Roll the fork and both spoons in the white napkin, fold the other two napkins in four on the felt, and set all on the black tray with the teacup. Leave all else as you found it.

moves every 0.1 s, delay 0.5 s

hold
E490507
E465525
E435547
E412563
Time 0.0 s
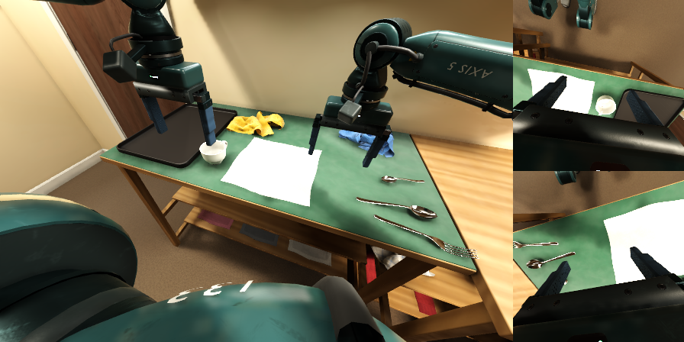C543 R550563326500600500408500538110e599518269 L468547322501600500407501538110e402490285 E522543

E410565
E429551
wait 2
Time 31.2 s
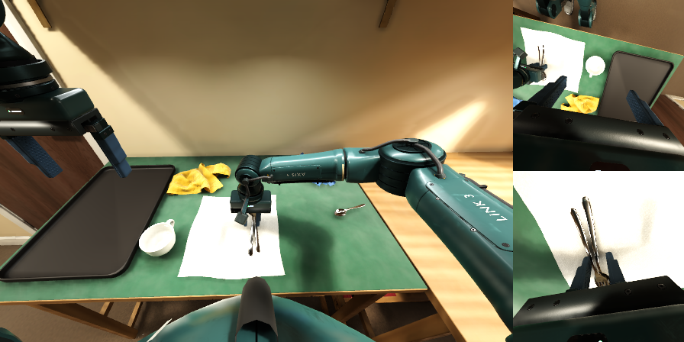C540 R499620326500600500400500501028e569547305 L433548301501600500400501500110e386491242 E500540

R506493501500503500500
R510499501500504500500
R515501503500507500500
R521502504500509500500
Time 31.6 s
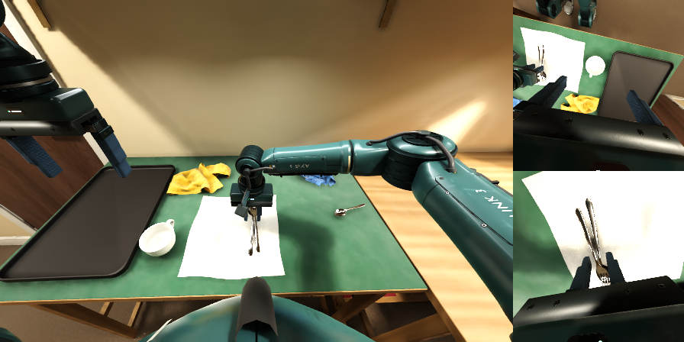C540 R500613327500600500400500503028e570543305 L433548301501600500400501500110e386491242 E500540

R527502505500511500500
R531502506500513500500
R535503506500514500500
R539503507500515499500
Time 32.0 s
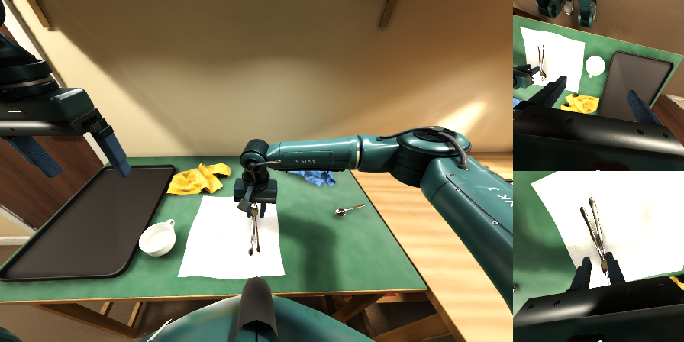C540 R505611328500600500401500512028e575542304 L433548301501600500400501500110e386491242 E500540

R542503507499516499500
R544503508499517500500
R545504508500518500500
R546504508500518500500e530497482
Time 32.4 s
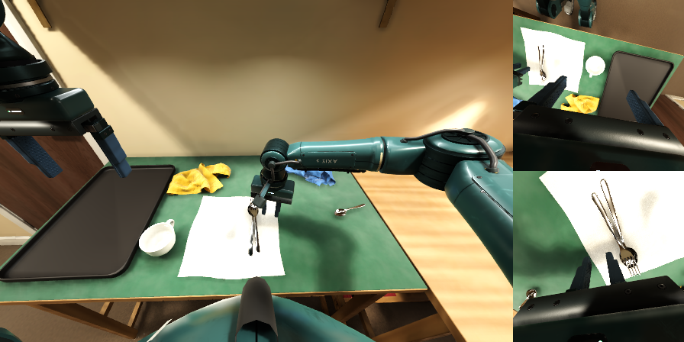C540 R518612330499600500404499529028e586542301 L433548301501600500400501500110e386491242 E500540

R547504508500518500500
R547503509500518499500
R546503509500518499500
R544503508500517500500
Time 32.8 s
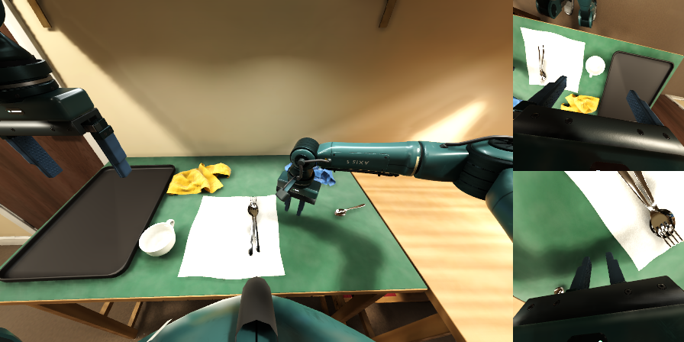C540 R537613333500600500415500553028e600542295 L433548301501600500400501500110e386491242 E500540

R541503507500516500500
R539503507500515499500
R535503506500513499500
R531503506500511500500
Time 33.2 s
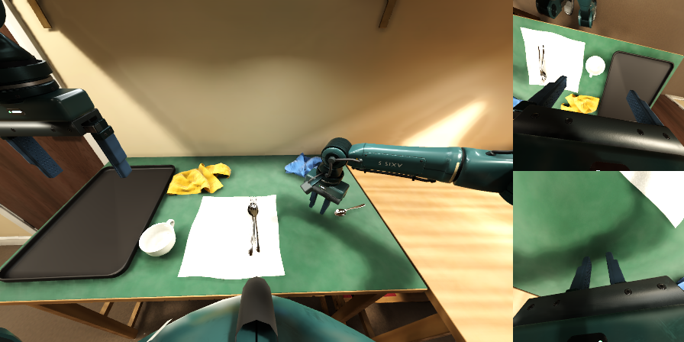C540 R558615337500600500433500574028e611542287 L433548301501600500400501500110e386491242 E500540

R526502505500510500500
R521502504500508500500
R515501503500506500500
R509501502
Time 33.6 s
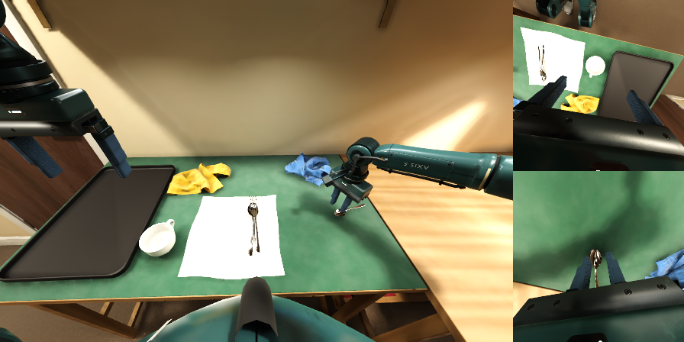C540 R575616339500600500451500587028e617543280 L433548301501600500400501500110e386491242 E500540

R504500500500501499500
R501500500
hold
hold
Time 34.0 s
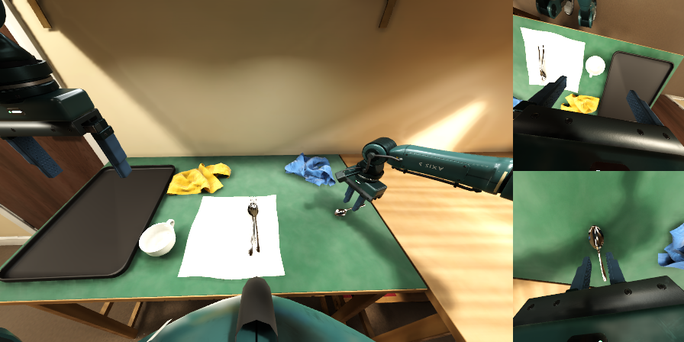C540 R585617341499600500463500593028e619543277 L433548301501600500400501500110e386491242 E500540

R500502500
R500505500
R500509501e498501502
R500512501e498501502
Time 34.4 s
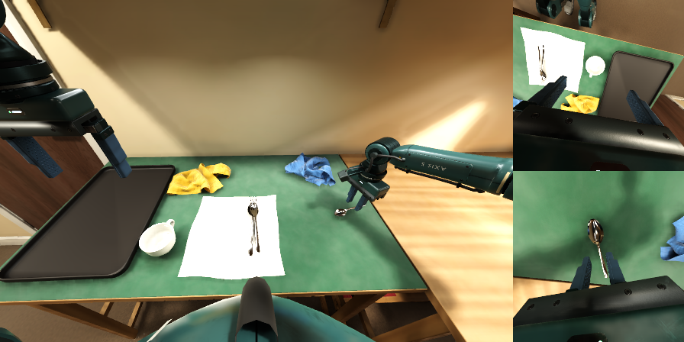C540 R586617341500600500464500593028e620543277 L433548301501600500400501500110e386491242 E500540

R499513501
R499511501
R500509501
R500507500
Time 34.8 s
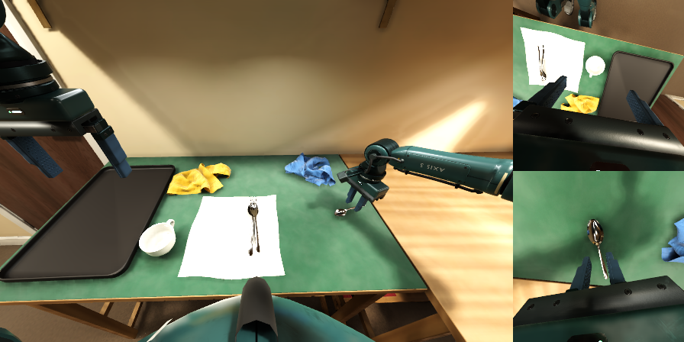C540 R586620342500600500464500593028e619544278 L433549301501600500400501500110e386491242 E500540

hold
R500501500
hold
hold
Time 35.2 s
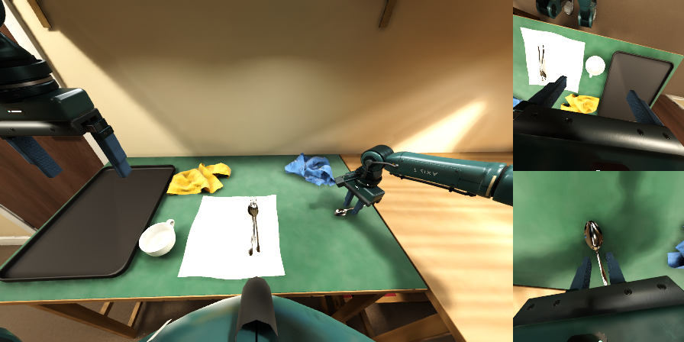C540 R585624342500600500464500593028e618545279 L433548301501600500400501500110e386491242 E500540

R500500500500500500472
hold
hold
hold
hold
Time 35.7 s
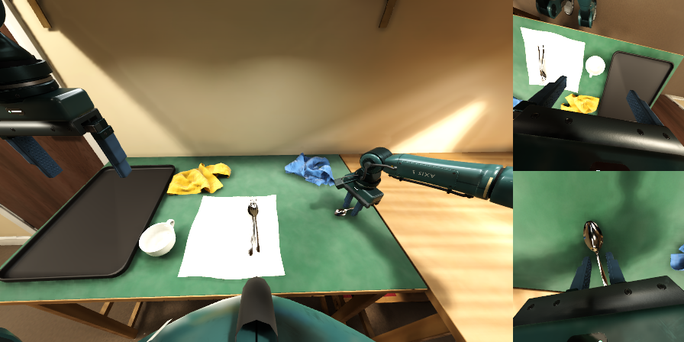C540 R585625342500600500464500593028e618546279 L433548301501600500400501500110e386491242 E500540

hold
hold
hold
R499496500
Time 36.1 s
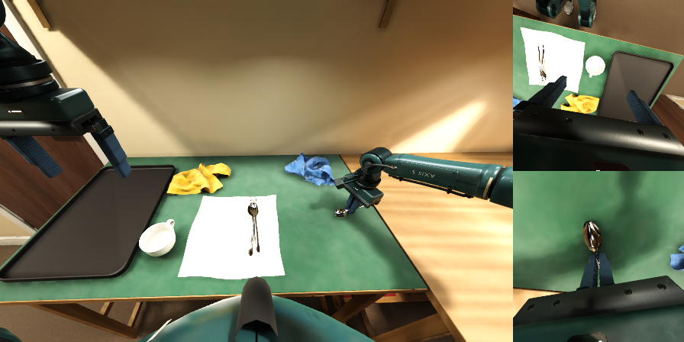C540 R585625342500600500464500593005e618546279 L433548301501600500400501500110e386491242 E500540

R499492500500501500500
R499488500
R498484499500502500500
R497482499
R497482499500502500500
R497485499500502500500
R496490498500503500500
